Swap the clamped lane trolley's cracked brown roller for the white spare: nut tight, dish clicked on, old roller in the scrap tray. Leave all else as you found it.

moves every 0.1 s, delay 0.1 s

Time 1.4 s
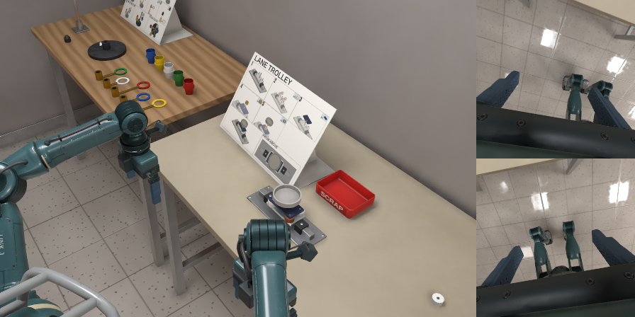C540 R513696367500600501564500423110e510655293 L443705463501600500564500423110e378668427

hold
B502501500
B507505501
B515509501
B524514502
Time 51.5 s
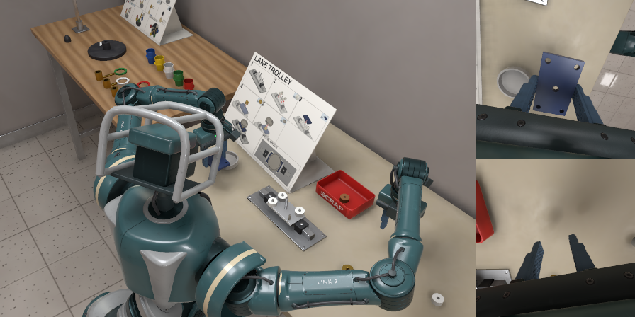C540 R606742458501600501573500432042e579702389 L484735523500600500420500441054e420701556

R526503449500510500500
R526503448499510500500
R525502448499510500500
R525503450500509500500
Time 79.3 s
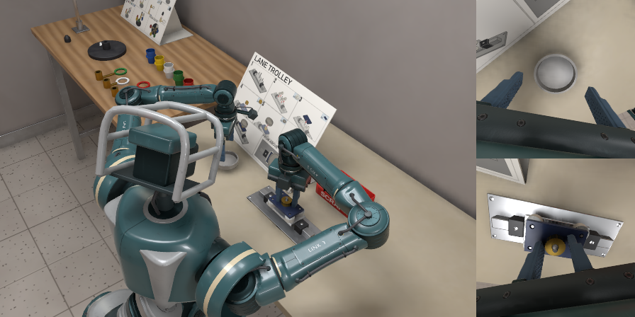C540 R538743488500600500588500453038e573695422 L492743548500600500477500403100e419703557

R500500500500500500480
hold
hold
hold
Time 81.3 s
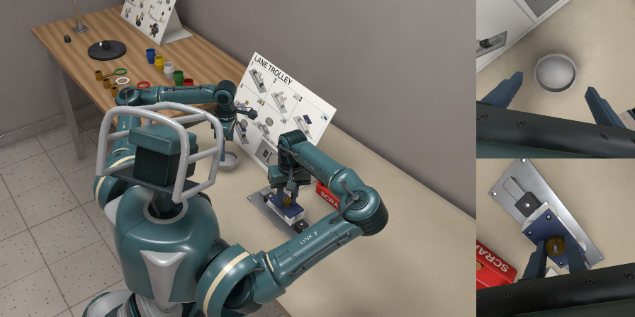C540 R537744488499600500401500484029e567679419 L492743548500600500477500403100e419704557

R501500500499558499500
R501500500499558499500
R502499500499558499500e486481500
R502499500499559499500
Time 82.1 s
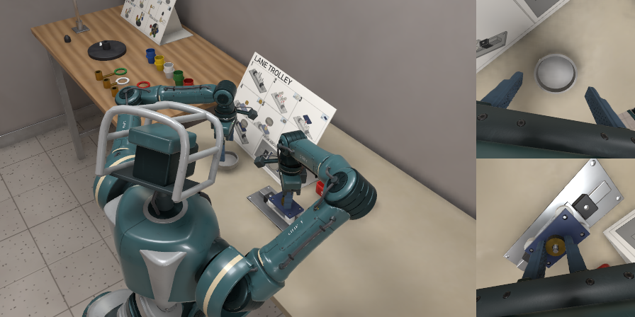C540 R537744488499600501505499600029e557666418 L492743548500600500477500403100e419703557

R502499500499554499510e478483503
R502499500499535499500
hold
R500500500499502500500
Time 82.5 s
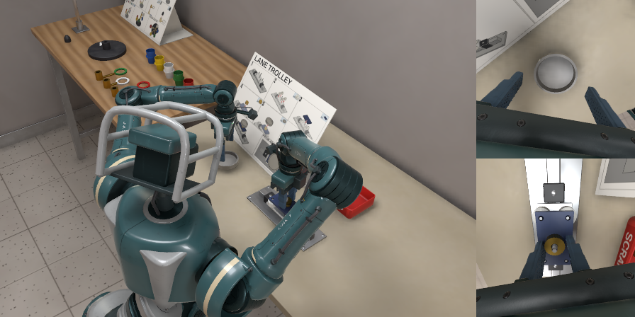C540 R538743488500600501569500572038e549659419 L492743548500600500477500403100e419704557

hold
R500501500500500500500
hold
R500500499
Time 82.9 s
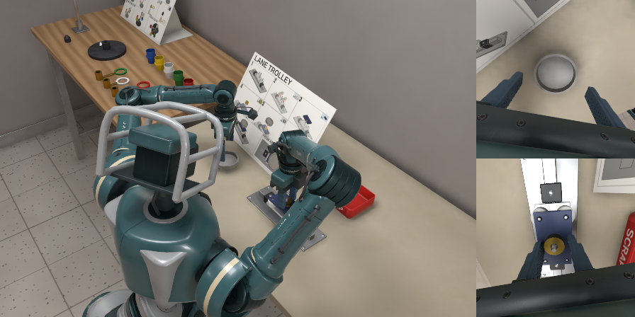C540 R538743488500600500570500571039e549659420 L492743548500600500477500403100e419704557

hold
R500500500500496500500 L500502500
R500500500500477500500 L500514500
R500500500500455501500 L500527500
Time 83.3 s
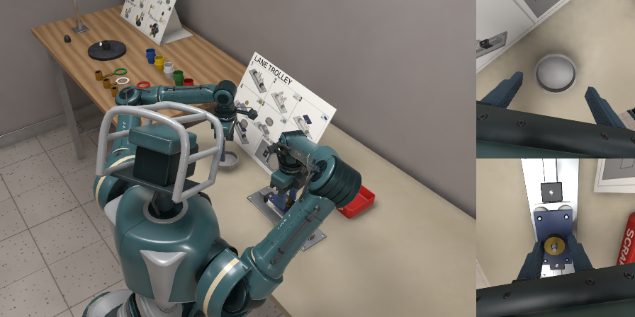C540 R538743488500600500569500572039e549659419 L492744548500600500477500403100e419704557

R500500500500444501500 L500532500
R500500500500442500500 L500529500500500500470
R500500500500442500500e515515500 L500518499
R499501500500443501500
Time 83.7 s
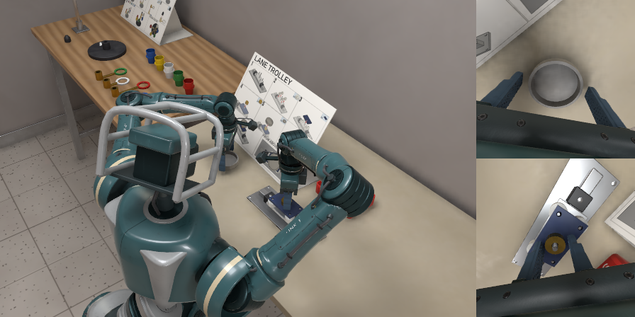C540 R538743488500600500504500600039e557666419 L492755548500600500477500403096e418708557

R500500500500443501500
R500500500501443501500
R500500500501442501500e511514500
R500501500500442500500
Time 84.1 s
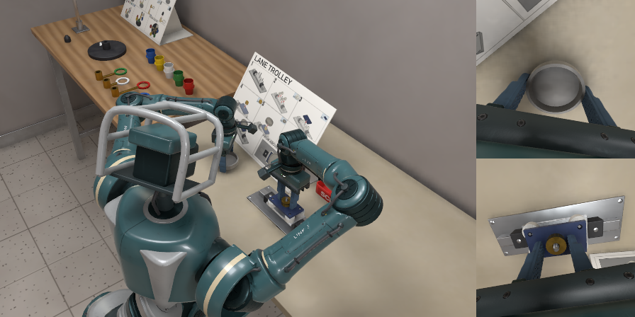C540 R538743488500600500429500570039e563673419 L492757548500600500477500403080e418709557

R500500500500442500500
R500500500500442501500 L500497501
R500500500500442501500e507513501 L500482501
R500500500500442501500 L500465500
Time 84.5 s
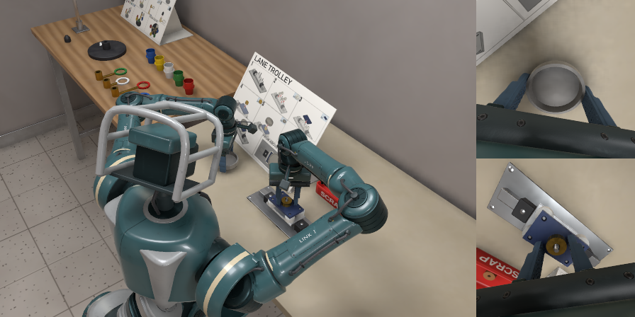C540 R538743488500600500400500494039e567679419 L492757548500600500477500403080e418709557

R499500500501442501500 L500458499e505481497
R500500500501442501500 L500463499
R500500500500442500500e505511502 L500477500
R500500501500442500500
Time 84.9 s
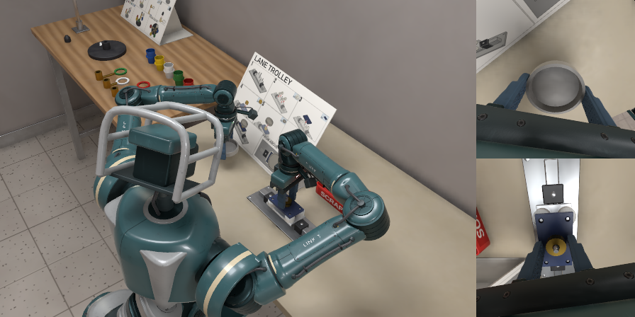C540 R538743488499600500438500422039e570685420 L492742548500600500477500403080e419703556

R499500501500443500500
R500500500500443501500e504511502
R500500500500442501500
R500500500500442500500
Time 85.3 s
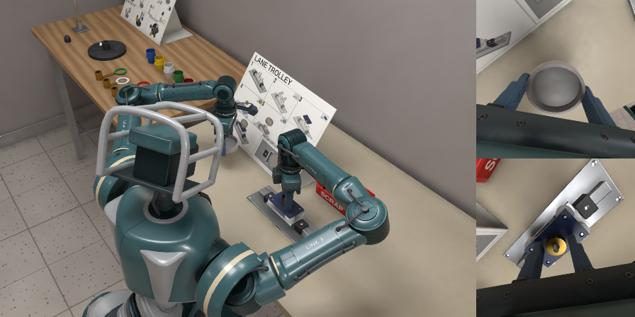C540 R537743488500600500516500401039e572690421 L492739548500600500477500403080e420702556

R500500500500442500500e503509502
R500500500500447501500
R500500500500466501500
R500501500500487500500
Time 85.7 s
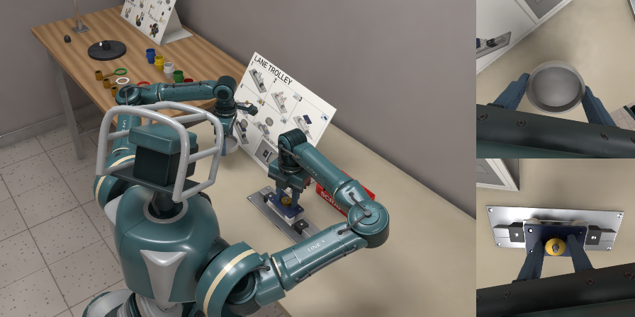C540 R537743488500600500583500444039e573694422 L492739548500600500476500403080e420702556

R500500500
R500500500500500500480
hold
hold
